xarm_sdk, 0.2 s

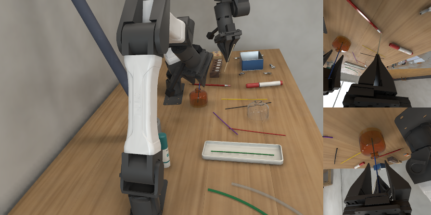R 163 203 880, 31 63 -71, -86 51 7, 40. L 271 340 915, 14 -39 -91, 94 34 0, 2. Camera 213 -719 1276, -18 87 -46, 98 14 -13
right.set_servo_cartesian([162.7, 203.2, 880.2, 174.4, 44.1, -124.4])
right.set_gripper_position(450)
left.set_servo_cartesian([271.2, 340.1, 915.4, -179.8, 24.7, 110.1])
left.set_gripper_position(19)

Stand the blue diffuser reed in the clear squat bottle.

right.set_servo_cartesian([162.8, 204.2, 881.8, 174.3, 44.3, -124.5])
right.set_gripper_position(58)
left.set_servo_cartesian([271.1, 340.0, 915.3, -179.8, 24.7, 110.1])
left.set_gripper_position(0)
